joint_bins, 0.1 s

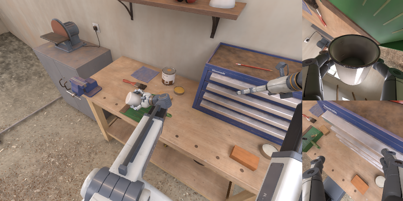R joints 2 116 131 25 -89 54, 651 -91 352, 43 41 -80, 64 -76 -5, 126, tips 0 -75 146, 12 74 147, -12 74 147. L joints 12 79 59 115 74 -142, 513 483 104, 1 89 -45, -84 -24 -49, 74, tips 0 48 146, 12 -43 147, -12 -44 147. Torso joints 678. Camera 29 44 769, 58 37 -72, 54 -84 0

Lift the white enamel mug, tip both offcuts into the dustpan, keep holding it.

128 128 128 128 128 128 255 128 128 128 128 128 128 128 128 128 128 130 127 129 128 133 121 128 128 128 128 128 128 128 128 128 128
